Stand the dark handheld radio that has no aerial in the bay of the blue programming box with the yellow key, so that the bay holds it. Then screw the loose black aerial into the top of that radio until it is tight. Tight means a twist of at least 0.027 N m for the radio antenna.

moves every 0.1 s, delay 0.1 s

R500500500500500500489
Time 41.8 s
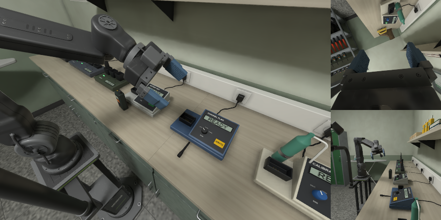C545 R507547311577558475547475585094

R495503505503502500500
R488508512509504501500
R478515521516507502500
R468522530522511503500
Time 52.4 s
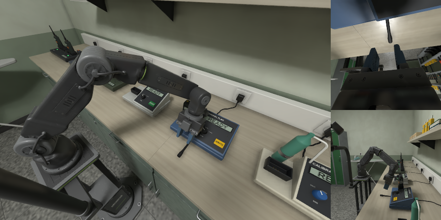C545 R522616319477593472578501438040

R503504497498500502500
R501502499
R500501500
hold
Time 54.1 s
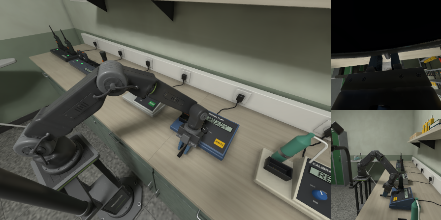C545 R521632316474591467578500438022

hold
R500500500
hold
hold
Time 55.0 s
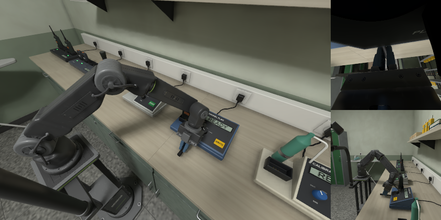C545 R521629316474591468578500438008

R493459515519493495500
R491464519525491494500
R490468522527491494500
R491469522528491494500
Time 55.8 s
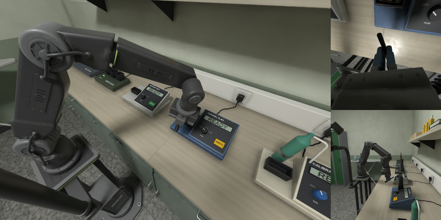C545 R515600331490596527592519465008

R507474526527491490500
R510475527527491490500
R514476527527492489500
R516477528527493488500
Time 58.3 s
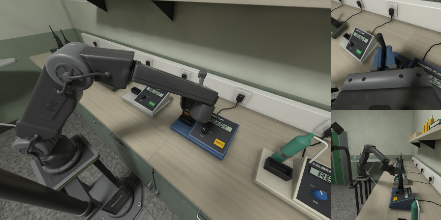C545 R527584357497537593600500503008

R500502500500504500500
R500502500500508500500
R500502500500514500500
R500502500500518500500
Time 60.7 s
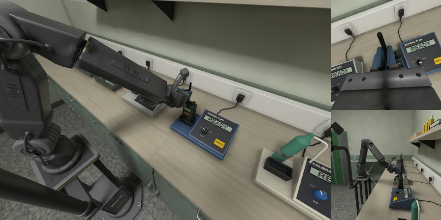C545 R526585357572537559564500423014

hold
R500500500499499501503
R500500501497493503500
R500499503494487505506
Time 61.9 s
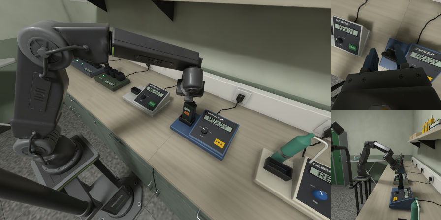C545 R526583359507575566600499491041

R499498498481458498500
R498498498483458495500
R499498498485458493500
R499498498487457491494
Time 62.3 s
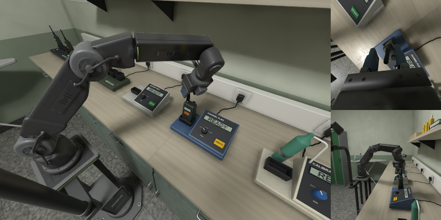C545 R526583358479590538587499549041

R500498498489457490500
R501498499492457489491
R501498500494456488500
R501498500496456487495
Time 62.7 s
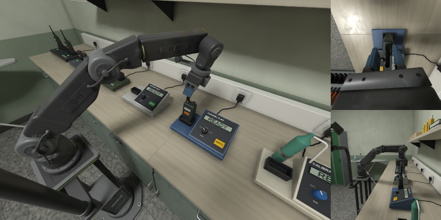C545 R526582357479597510541500591032

R502497501498456486500
R502497501500461488500
R502498501501470490500
R501499501501480493500
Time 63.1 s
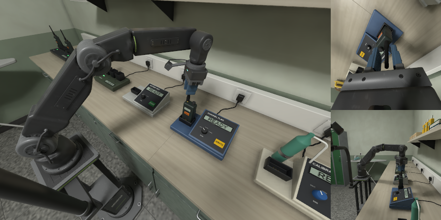C545 R527581357495600499483500598028

R500499501501488496500
R500499501501494499497
R500500500500498500500
hold
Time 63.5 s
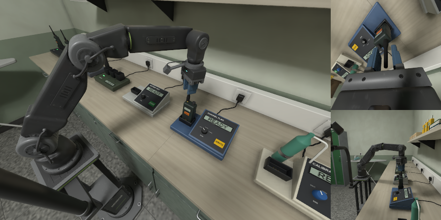C545 R527580358500600500467500594028

hold
hold
hold
hold
R500500500500500500495
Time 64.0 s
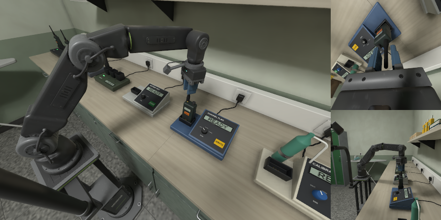C545 R527580358500600500467500594025

hold
hold
hold
R500500500500500500495
hold
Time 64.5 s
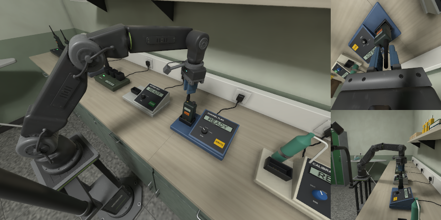C545 R527580358500600500467500594016

R500500500500500500495
hold
R500500500500500500497
hold
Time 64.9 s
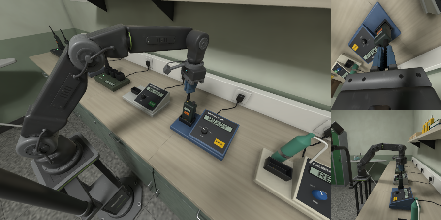C545 R527580358500600500467500594009

hold
hold
R501500500500506500500
R501500500500517500500
R500500500500532500500
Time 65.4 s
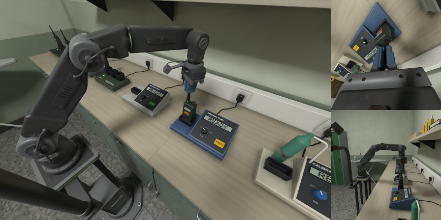C545 R527580358500600500473500596008

R500501500500545500500
R500501500500553500500
R500501500500556500500
R500501500500557500500
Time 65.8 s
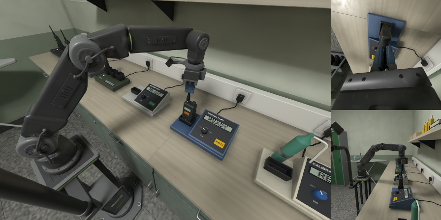C545 R527581358500600500538500593008

R500501500500557500500
R500501500500557500500
R500501500500557500500
R500501500500557500500
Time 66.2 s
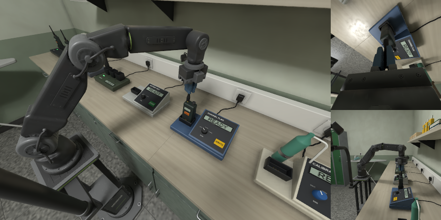C545 R527581358500600500594500535008

R500501500500557500500
R500501500500557500500
R500501500500557501500
R500501500500557501500
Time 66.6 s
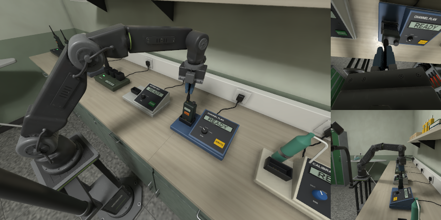C545 R527581358500600500589500454008

R500501500500557500500
R499501500500557500500
R500501500500557501500
R500501500500557501500
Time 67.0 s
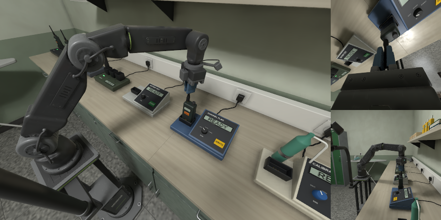C545 R527581358501600500527500404008

R500501500500557500500
R500501500500557500500
R500501500500557500500
R500501500500557500500
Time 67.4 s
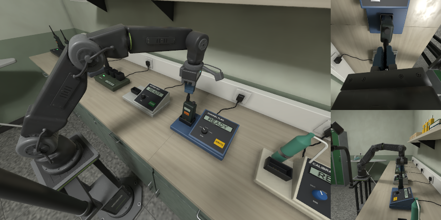C545 R527581358500600500447500415008

R500501500500556500500
R500501500500556500500
R500501500500557500500
R500501500500554500500
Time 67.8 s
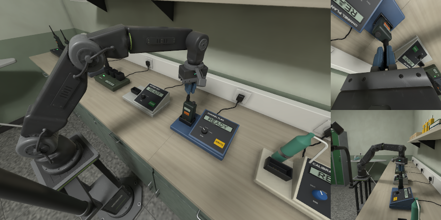C545 R527581358500600500402500481008

R500500500500547500500
R500500500500540500500
R500500500500535500500
R500500500500530500500
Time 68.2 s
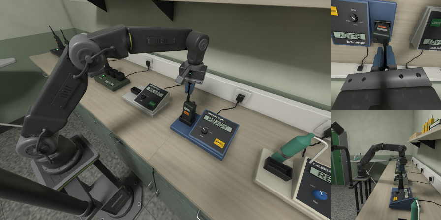C545 R527581358500600500410500545009

R500500500500525500500
R500500500500520500500
R501500500500515500500
R501500500500511500500
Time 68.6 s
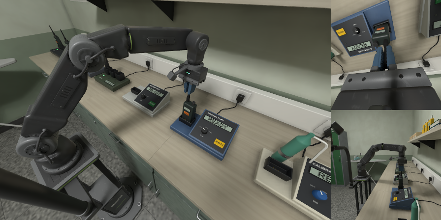C545 R527581358500600500431500572009

R500500500500507500500
R500500500500504499500
hold
hold
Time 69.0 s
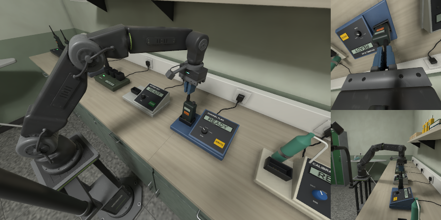C545 R527581358500600500437500578008

R500500500500500500516
hold
hold
hold
hold
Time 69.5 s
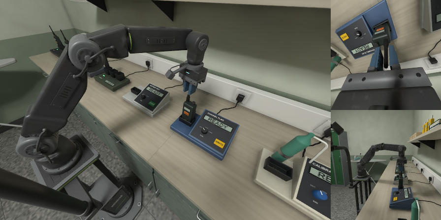C545 R527581358500600500437500578022

hold
R500499500500500500509
R500492500501500499500
R500483500502500497519
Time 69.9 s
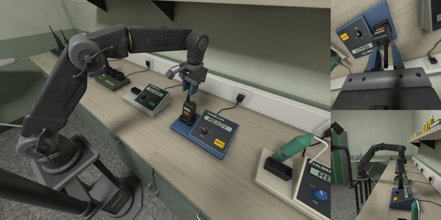C545 R527581358500600500437500578033

R499472499502499494500
R497466499503497492528
R493470497503491490500
R488478495503485488523
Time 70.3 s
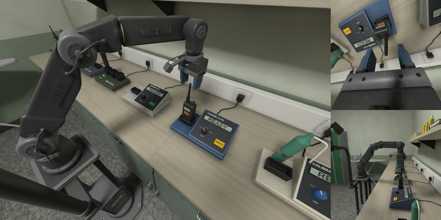C545 R526571358508600503436502577060

R485486493502481487500
R485491493501480488513
R487494495500483490500
R490495496499487491503
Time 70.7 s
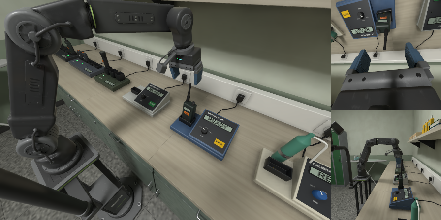C545 R521564355523597511420513559091

R493497497499491494500
R495498498500495497500
R498499499500497498500
hold
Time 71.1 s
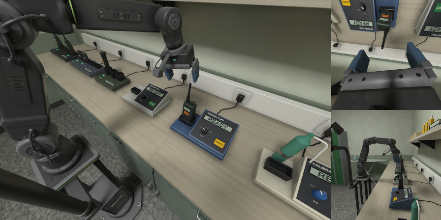C545 R517563354530594514414521547094

R500500500
hold
hold
hold
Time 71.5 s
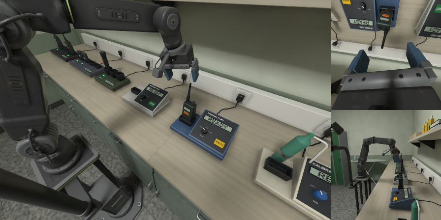C545 R517562353531594514414522546094

hold
hold
hold
hold
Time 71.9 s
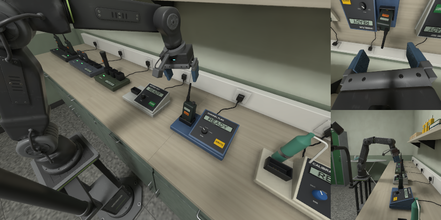C545 R517562353531594514414522546094

done
